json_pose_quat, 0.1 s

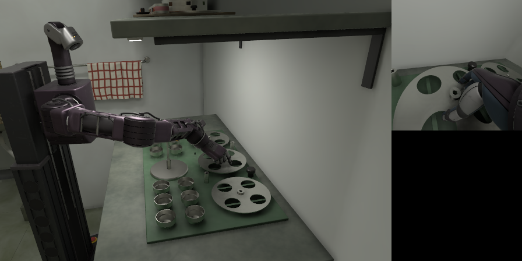R 627 -64 880, 27 37 -89, 81 -59 0, 42, tips 12 2 105, 13 77 106, 6 37 55, -8 33 51, -18 33 45. Base. Camera 499 -1017 1424, 3 92 -39, 100 -4 -3
{"arm": {"position": [0.627, -0.064, 0.880], "rotation": [0.108, -0.866, -0.441, -0.208], "gripper": 0.042, "thumb": [0.012, 0.002, 0.105], "index": [0.013, 0.077, 0.106], "middle": [0.006, 0.037, 0.055], "ring": [-0.008, 0.033, 0.051], "little": [-0.018, 0.033, 0.045]}, "base": [0.000, 0.000, 0.000]}

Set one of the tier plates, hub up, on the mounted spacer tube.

{"arm": {"position": [0.625, -0.065, 0.907], "rotation": [0.108, -0.865, -0.443, -0.208], "gripper": 0.027, "thumb": [0.013, 0.011, 0.106], "index": [0.013, 0.068, 0.106], "middle": [0.006, 0.037, 0.054], "ring": [-0.008, 0.033, 0.049], "little": [-0.018, 0.033, 0.044]}}
